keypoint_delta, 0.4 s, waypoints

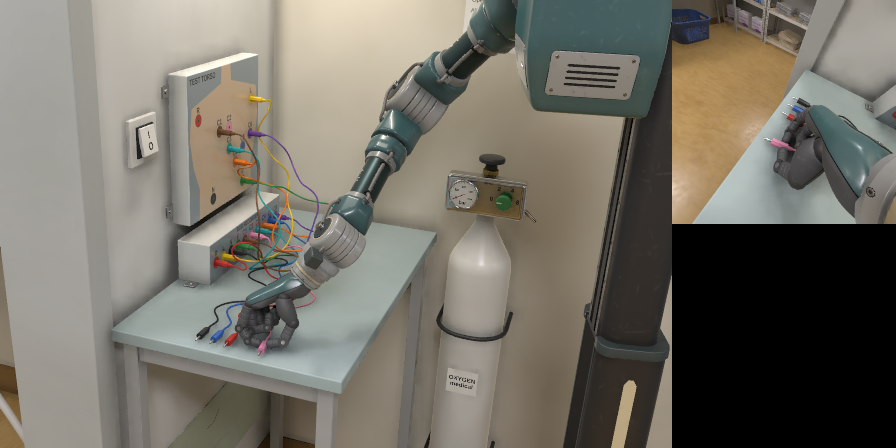R -93 660 1125, -7 94 -34, -98 0 20, 1, tips 18 35 106, 19 56 108, 6 45 63, -10 42 56, -22 41 51. Base. Camera 656, 2 36 93, 100 -4 0

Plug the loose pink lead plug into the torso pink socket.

R502427531468495493481495500t501508497i501494497m500499500r500501499l500501500 B500500500
